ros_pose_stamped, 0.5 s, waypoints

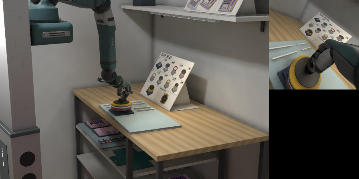R 574 225 82, 22 20 -96, 94 22 26, 0, tips 21 44 80, 18 44 122, 6 44 74. Camera -562 -1610 675, 53 81 -24, 84 -54 0
pose: {position: {x: 0.5735, y: 0.2250, z: 0.0817}, orientation: {x: 0.607, y: 0.781, z: 0.147, w: 0.027}}
gripper: {position: 0.0000}
thumb: {thumb_x: 0.0208, thumb_y: 0.0443, thumb_z: 0.0804}
index: {index_x: 0.0179, index_y: 0.0444, index_z: 0.1223}
middle: {middle_x: 0.0057, middle_y: 0.0440, middle_z: 0.0742}

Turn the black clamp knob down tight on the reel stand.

pose: {position: {x: 0.5718, y: 0.2121, z: 0.0657}, orientation: {x: 0.616, y: 0.775, z: 0.138, w: 0.023}}
thumb: {thumb_x: 0.0217, thumb_y: 0.0451, thumb_z: 0.0814}
index: {index_x: 0.0170, index_y: 0.0439, index_z: 0.1231}
middle: {middle_x: 0.0057, middle_y: 0.0440, middle_z: 0.0741}
